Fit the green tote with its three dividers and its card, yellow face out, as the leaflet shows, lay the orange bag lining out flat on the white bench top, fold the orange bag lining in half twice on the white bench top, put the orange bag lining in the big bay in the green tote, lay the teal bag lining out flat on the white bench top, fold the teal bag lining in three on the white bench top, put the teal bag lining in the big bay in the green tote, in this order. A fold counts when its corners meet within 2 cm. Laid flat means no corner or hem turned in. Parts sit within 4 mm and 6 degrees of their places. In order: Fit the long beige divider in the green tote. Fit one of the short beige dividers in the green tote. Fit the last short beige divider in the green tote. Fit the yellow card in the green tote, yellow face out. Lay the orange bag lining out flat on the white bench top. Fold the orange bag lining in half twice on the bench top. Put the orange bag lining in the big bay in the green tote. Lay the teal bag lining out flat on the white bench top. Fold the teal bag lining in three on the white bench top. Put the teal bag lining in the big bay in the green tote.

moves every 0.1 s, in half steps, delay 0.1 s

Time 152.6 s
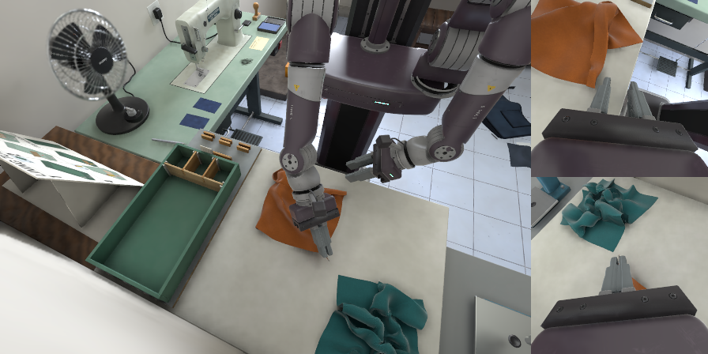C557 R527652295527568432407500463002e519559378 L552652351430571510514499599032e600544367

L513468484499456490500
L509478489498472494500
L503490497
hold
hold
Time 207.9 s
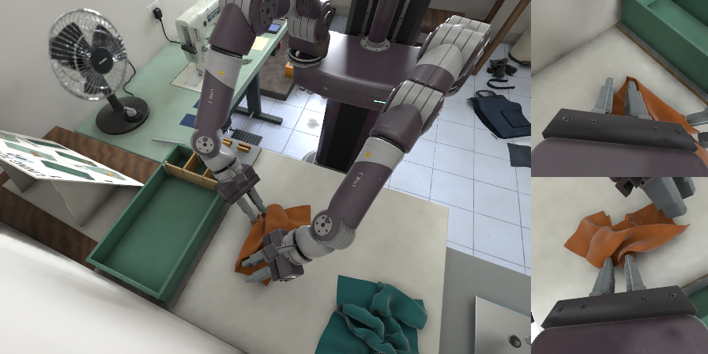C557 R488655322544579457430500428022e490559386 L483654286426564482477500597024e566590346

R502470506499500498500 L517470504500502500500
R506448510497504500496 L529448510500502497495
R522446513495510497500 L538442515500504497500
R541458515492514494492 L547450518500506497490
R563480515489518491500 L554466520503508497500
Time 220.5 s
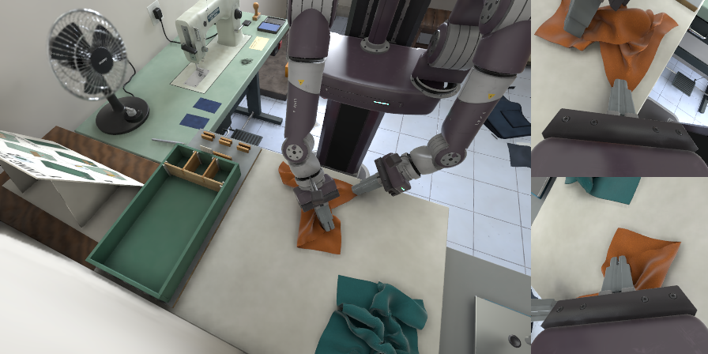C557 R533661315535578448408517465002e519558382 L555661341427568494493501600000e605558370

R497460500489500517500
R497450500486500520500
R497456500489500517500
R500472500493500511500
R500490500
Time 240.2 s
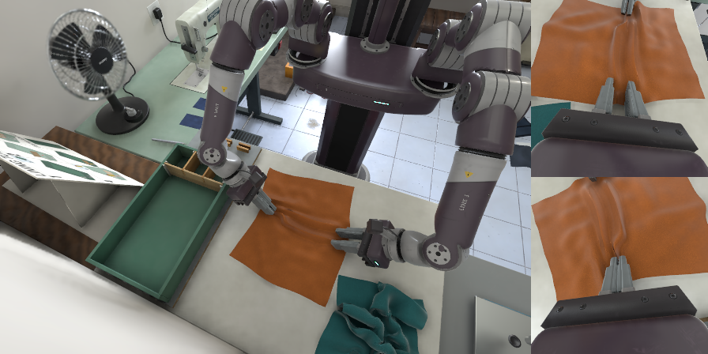C557 R496662328555577468450500413002e489564383 L537661308432565533547504588017e594580340

L501506502497500500492
hold
L500506500499500498495
L500504500502500499500
L501504502
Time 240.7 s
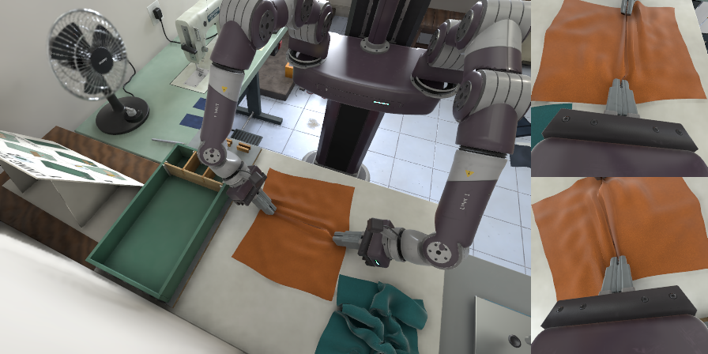C557 R497662328555577468450500413002e489564383 L537661308432565533547505588002e594581340

L501502502502500499500
L501502502502500496500
hold
hold
L501502502502500499518
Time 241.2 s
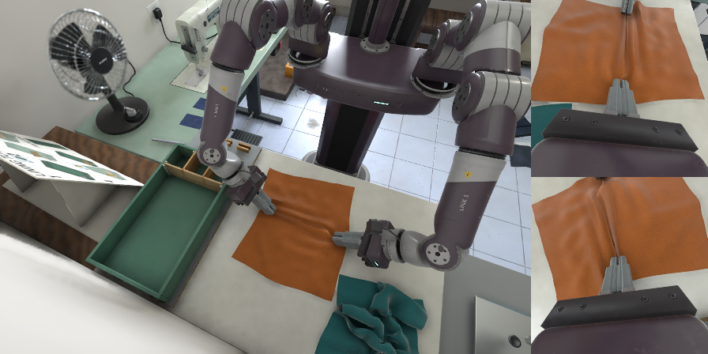C557 R496662328555577468450500413002e489564383 L537661307432566534547503588002e594581340

L501502502502500499531
L501502502503500497500
L500502503503500497513
L500500503503500497500
L500498503503500497500
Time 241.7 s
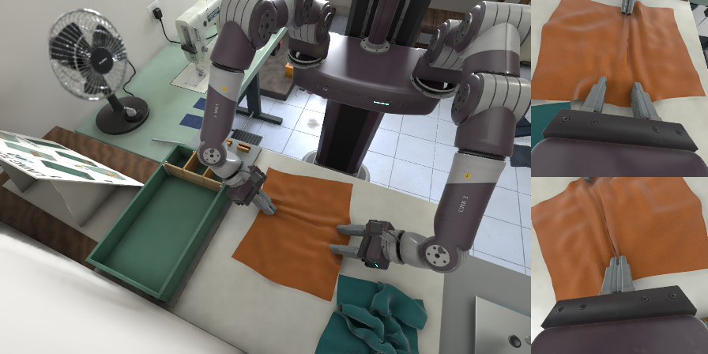C557 R496662328555577468450500413002e489564383 L537661307433566535547500588046e593581339

L500484503502500499500
L502470506498500501500
L506466510497500503500
L509474516494500502500
L506486513
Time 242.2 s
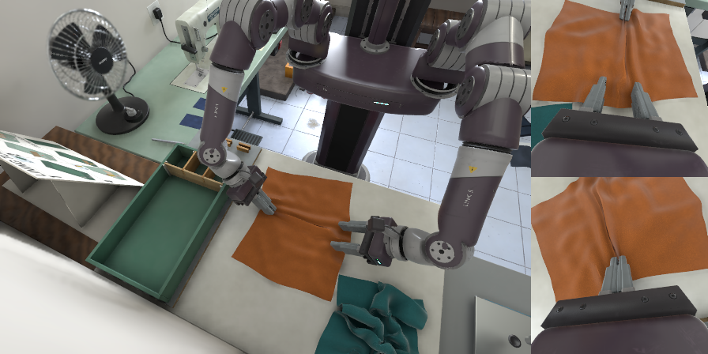C557 R496662328555577468450500413002e489564383 L538656309433566535547501588046e594575342

hold
hold
hold
L503508510501494502500
L507518518501486502500
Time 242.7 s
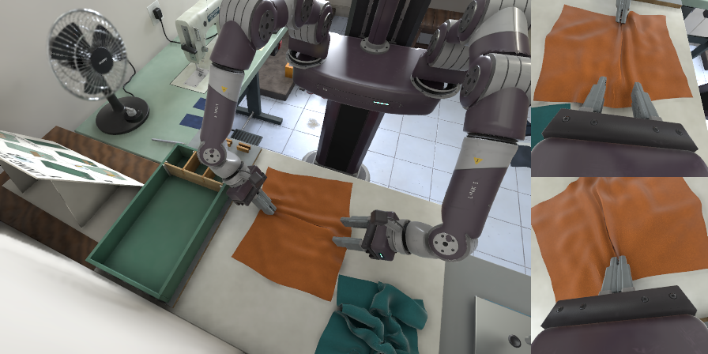C557 R496662328555577468450500413002e489564383 L538655310433566533546502589046e595574342

L506522513
L502520506500496500500
L500520503
L501518502
L501512502
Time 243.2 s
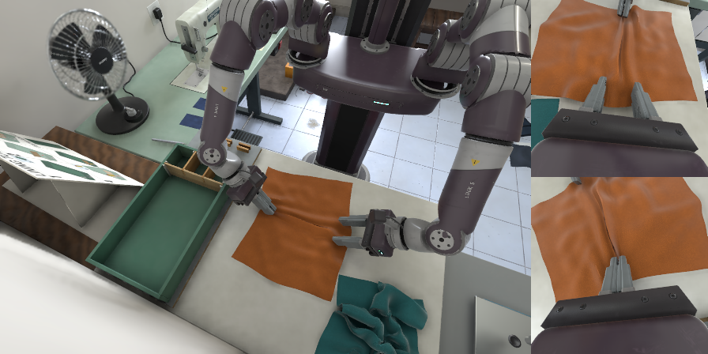C557 R496662328555577468450500413002e489564383 L539661312430565530541502591046e595576343

hold
hold
L501506502500500500490
L503506503498500501490
L501506502497500500490
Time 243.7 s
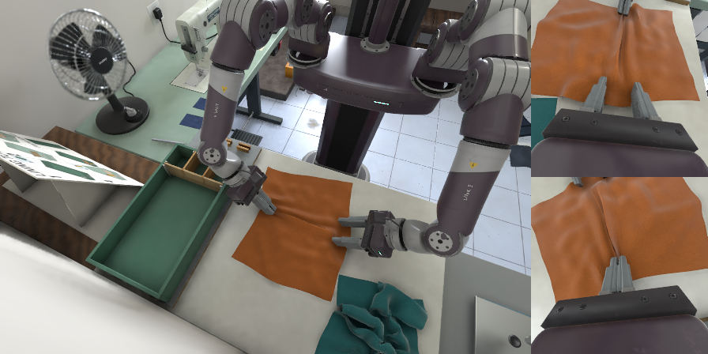C557 R496662328555577468450500413002e489564383 L539661312430564530541501591036e595577343

L501506502497500497490
L501506502499500498490
L501506502500500500490
L500506500499500498490
L500506500497500497492
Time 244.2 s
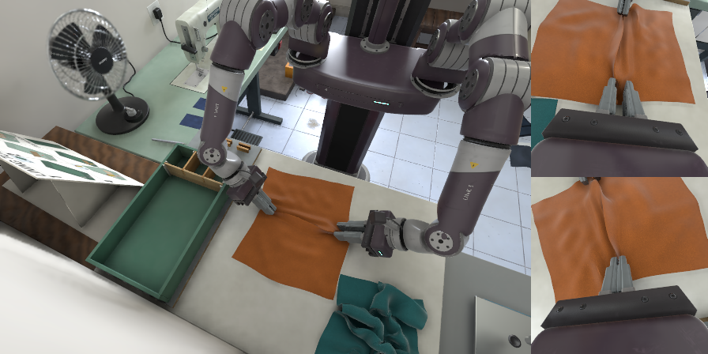C557 R496662328555577468450500413002e489564383 L539661312429564530541501591015e595576343

L501504502499500498493
hold
L501502504500500500495
hold
hold
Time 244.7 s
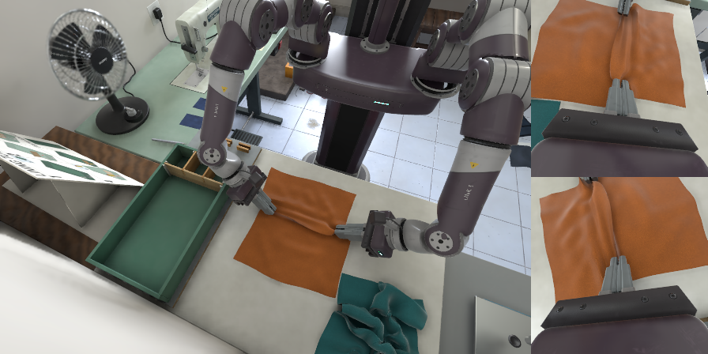C557 R496662328555577468450500413002e489564383 L539661312430564530540502591003e595576343

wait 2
R500476506 L503478497502500499500
R495450507 L505454493503500497500
R493426501500498500500 L501430486503500497500
R491414492499494498500 L497416481
R489404483497492497500 L492406475502498499500
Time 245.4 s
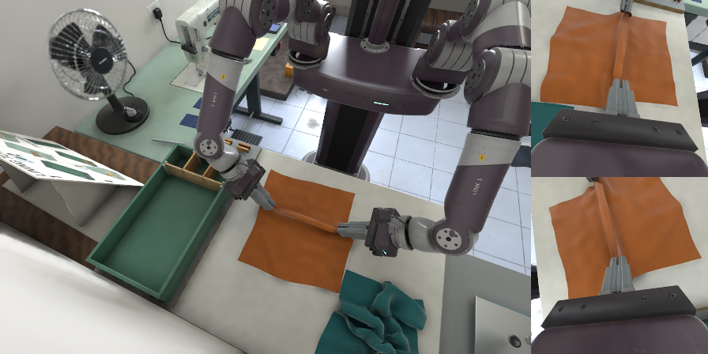C557 R496651327556577468451500413002e490556386 L539651310430565531540500592003e596569344

R488400476498492494500 L491400471
R486400478 L491400471
R488402479 L492404475
R490404482499498498500 L493406480
R494414487 L496412485
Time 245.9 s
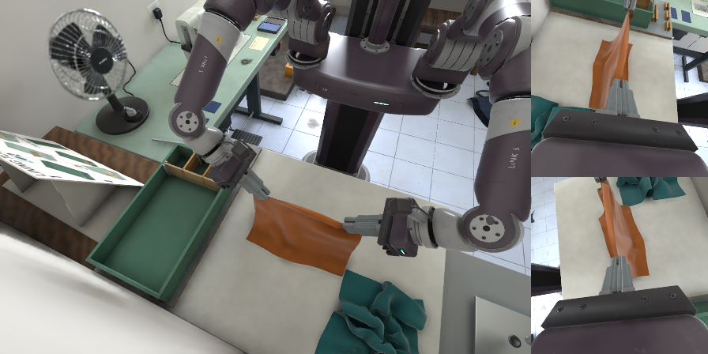C557 R493626321559575470455500411002e492549390 L536626303430565530539499592003e596559346

R495446494 L498444491500498500500
R497478500 L500478497
hold
hold
hold
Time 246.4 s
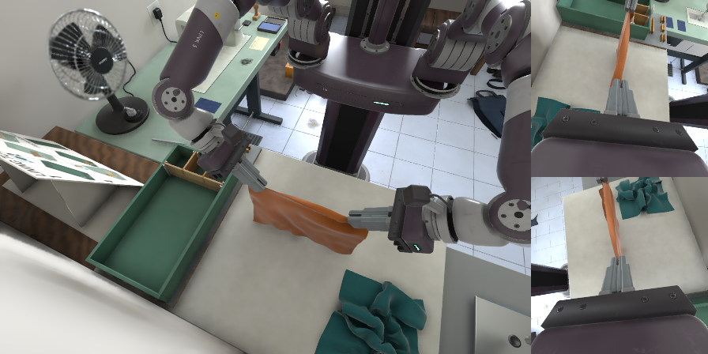C557 R492617320560574470455500411002e493548390 L536617301430565530539499592003e596557346

hold
hold
hold
hold
hold
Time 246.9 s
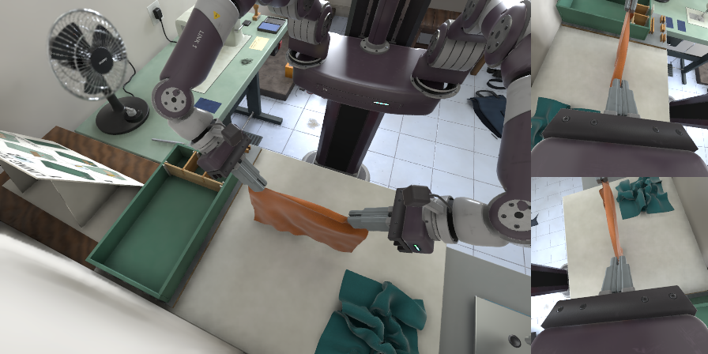C557 R492617320560574470455500411002e493547390 L536617302430565530539499592003e596557346

hold
hold
hold
hold
hold
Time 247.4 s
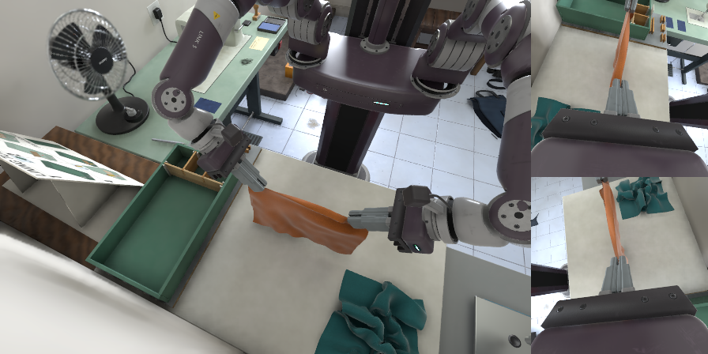C557 R492617320560574470455500411002e493547390 L536617302430565530539499592003e596557346

hold
R513522531500500500500e502484509 L514518530499500498500
R525548560499500498500e503474519 L526542556
R530564576497500497500e501480520 L533560574499502498500
R530572576e496494514 L535572575499502496500
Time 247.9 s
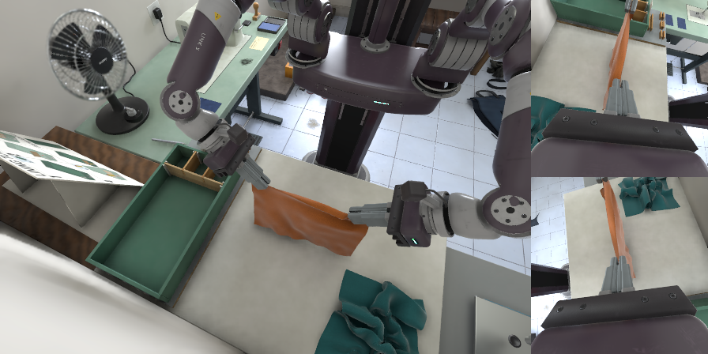C557 R495623327561573469455499411002e493543394 L539623308430565529538500592003e598553351

R529576575500500497500e494502508 L533578574
R529578572500500497500e494504505 L535578573e511512525
R528576571500500497500 L534576571499502496500
R527572569500498497500 L531572568
R524568563499498498500 L530566564
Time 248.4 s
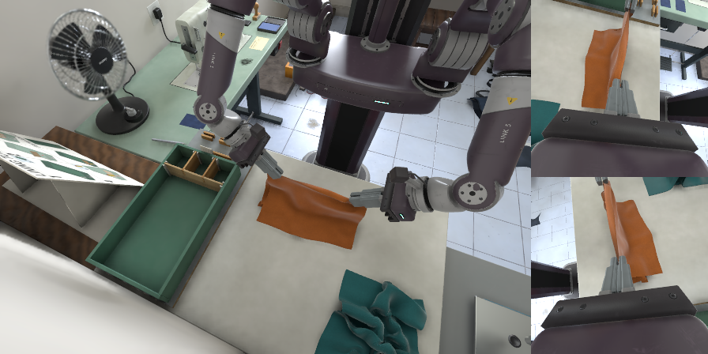C557 R503644346563571468455500411002e490546395 L547643327432567529539500592003e601555357

R523564559499500498500 L529562559499500496500
R521554553 L525554552
R519542547500500500519 L521542547499500498519
R514524538 L518526537
R513510534501500502512 L516510531499500498524
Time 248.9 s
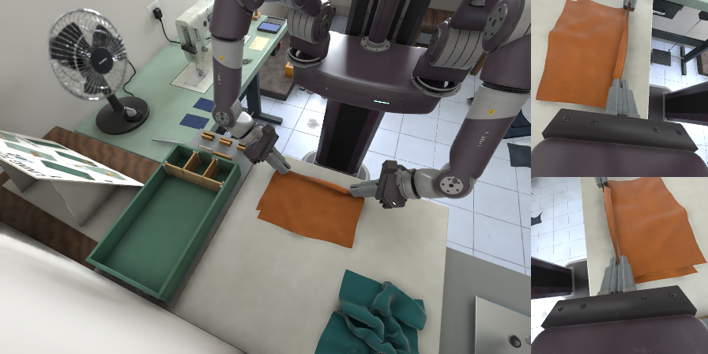C557 R509658359564569467455500411021e486553395 L553657341433568529539500592021e602559359

R517504538 L517504538
R520502543 L520502546500500497500
R514500530 L514500532
hold
R501500502
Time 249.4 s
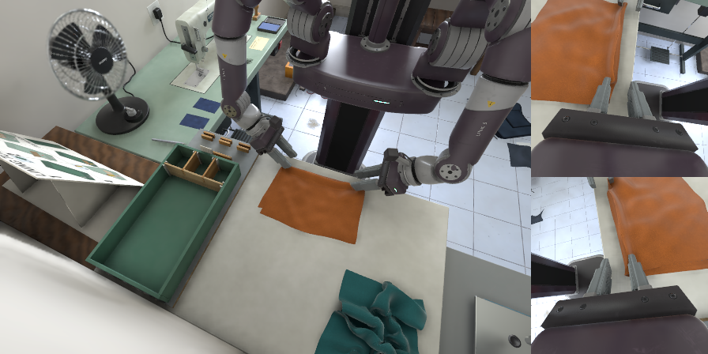C557 R513659368564570467455500411032e486552397 L557658349433569528539500592032e604557363

hold
hold
hold
R501478504 L502478506
R504458507 L504460507
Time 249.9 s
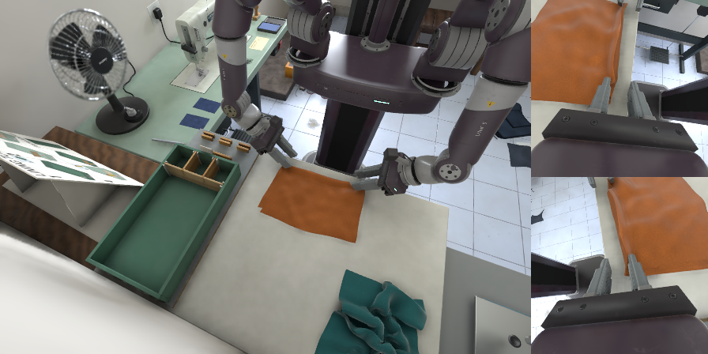C557 R513659368564570468455500411032e486550398 L557658349434569528539499592032e604556364

R507446515 L506448513
R510448518 L509448516
R506468513 L506466513
R501488504
L500498500
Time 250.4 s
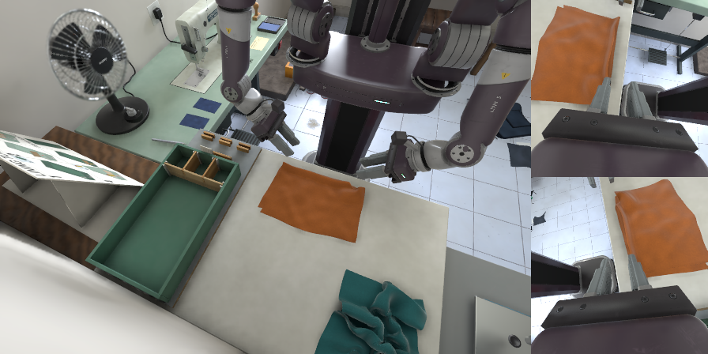C557 R514648371564570467455500411032e490542403 L558647352434569528539500592032e605548369

hold
hold
R503498503
R503498503 L503498503
R503498503 L503498503
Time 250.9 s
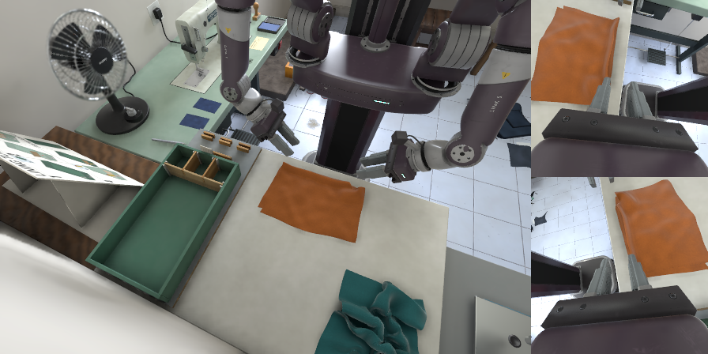C557 R514648370564570468455500411032e490542403 L558647351434569528539499592032e605548369

hold
hold
R489500465503498503503 L489502465500498503503
R475504427502496506507 L478504430500496503507
R470506408502496506500 L472508411501494502500
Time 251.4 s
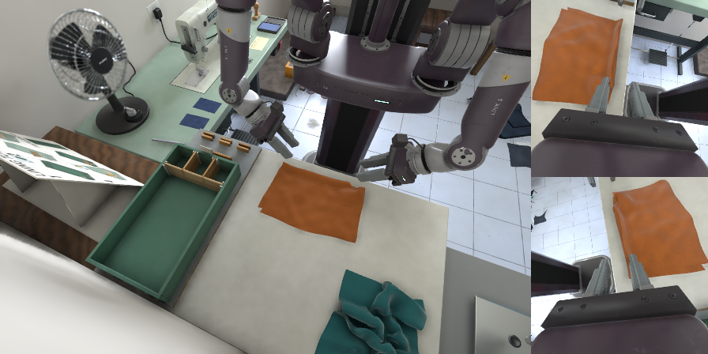C557 R511649363563571470456500410039e491543400 L556648345433568528538500593039e604551365

R468506409502496506503 L471508409500492503503
R468506412501496507500 L471506412498492504500
R468504412501496507504 L470506415498494504504
R469504411501496507500 L469506414501492504500
R470504415501496507500 L472506417501492504500
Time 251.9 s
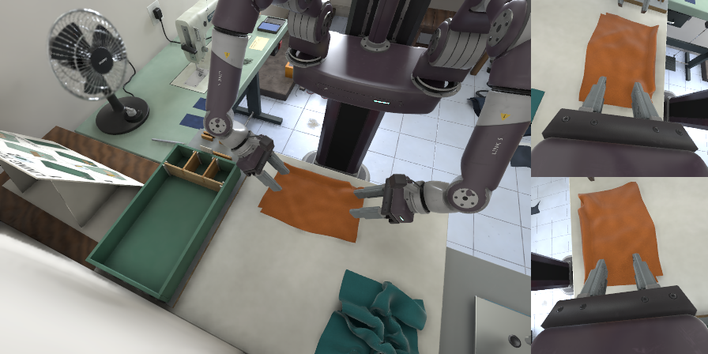C557 R502651340560576475461501408046e491552389 L548650321430566525533499594046e601561352

R482502447501498504500 L482504447
hold
hold
hold
R498526501500502500500 L503524503
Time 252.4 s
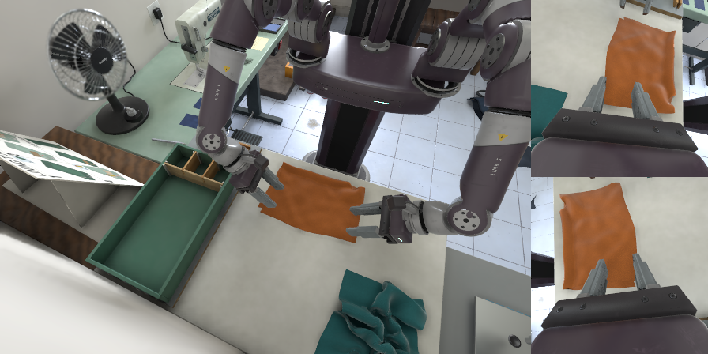C557 R500651333559577476462500408046e491555386 L546651315428566524531500595046e600564349

R496554498 L501548504502498499500
R497558500 L501554504
R498542501 L500540503
R501520504 L503520503
R503506503
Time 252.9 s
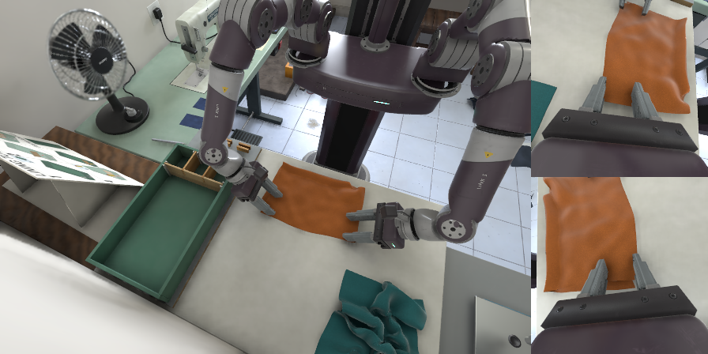C557 R499662333559577475461501408046e489563383 L546661315428566523530499595046e599571346

hold
hold
R502506499502500499490 L499504498502500499490
R499506493503500500490 L498504494502500499490
R497506490503500500490 L498506491502500499490
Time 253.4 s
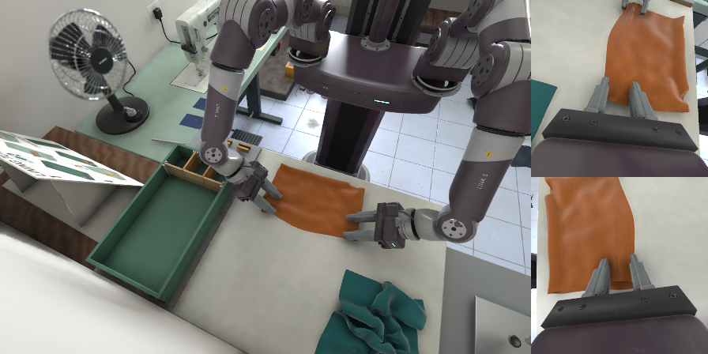C557 R499662332560576476461502408036e488564382 L546661315428565524530499595036e599572345

R497506490503500500490 L497506490502500499490
R497506490503502500490 L497504490503500497490
R497506490503500500490 L495504488503500497490
R498506491504500499492 L497506490503500497491
R497506490503500500492 L498506491503500497492
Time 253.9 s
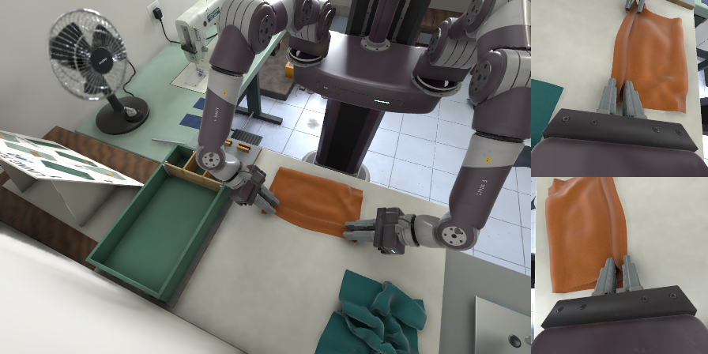C557 R498662330561576478461504408009e488567381 L545661312428565526531496595008e599574343

R498506491502500499496 L496504493503500497497
R497506490 L496504493
R499504493 L496504493499498498500
L499502496
R502502499
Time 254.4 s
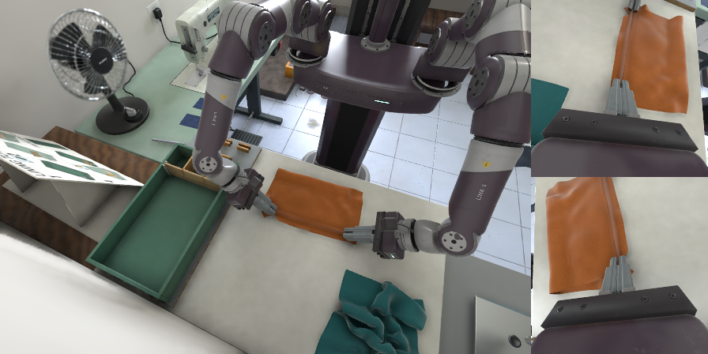C557 R497662328561576479461505408003e488569380 L544661310429565526530495595003e598575342

L500500500
hold
hold
hold
R505480512497502503500 L501480507496502501500
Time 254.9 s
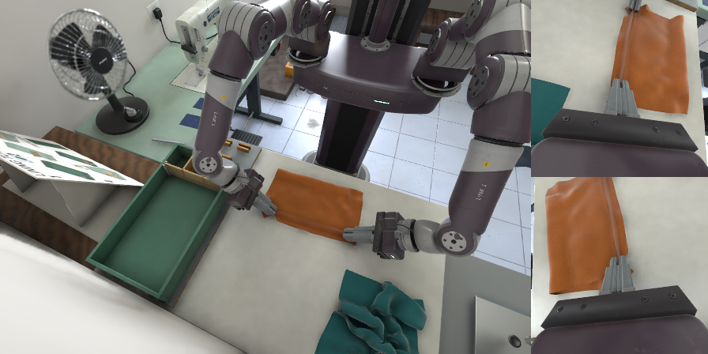C557 R497662327561576478461505408003e488568380 L544661310429565526530495595003e598575343

R508458522491504502500 L502460512493506501500
R511442532490504501500 L505446519491506502500
R515438540493502501500 L509442529493506501500
R517436548496500498500 L513438544496506498500
R519434557497500497500 L518436558497508497500
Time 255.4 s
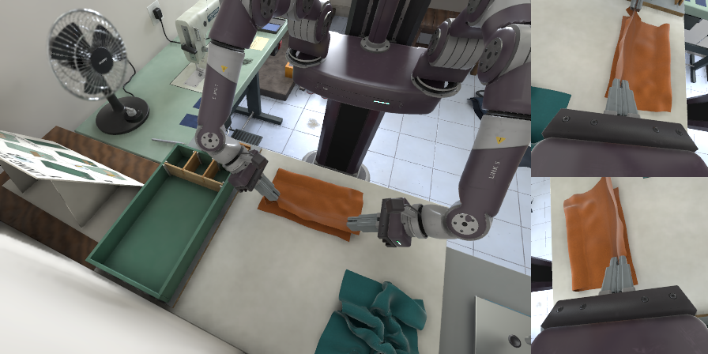C557 R500648336560575472458499409003e491552389 L545648316430567525534501594003e600562350

R521436566499502496500 L521438566500508497500
R524442569499502496500 L524442569500508497500
R525454570 L527456569500504497500
R525466567500498497500 L525468567500502497500
R527476569502498496500 L527476569
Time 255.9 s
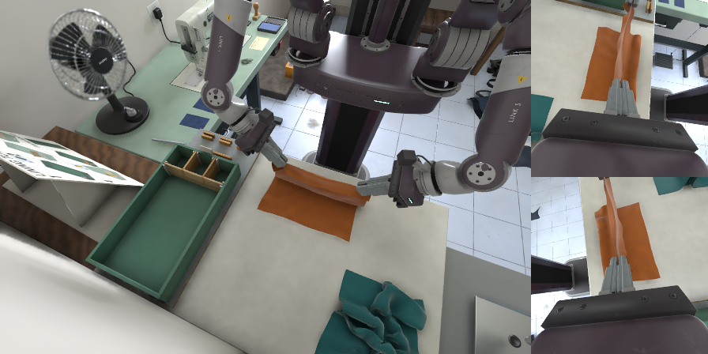C557 R506635353561573469457498410003e496537402 L551635333432569526537502593003e604546364

R527482569 L526482572
R529484572500498497500 L528486573502502499500
R527486569 L525486567500502497500
R517490545e508488522 L516490544e507478523
Re502494506 L507496518
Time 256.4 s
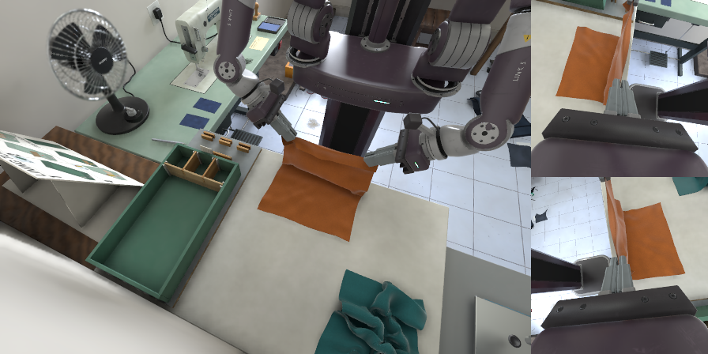C557 R513632369562572469457498410003e499530412 L557632349433570526538502593003e607539377

hold
hold
hold
R503498503
hold
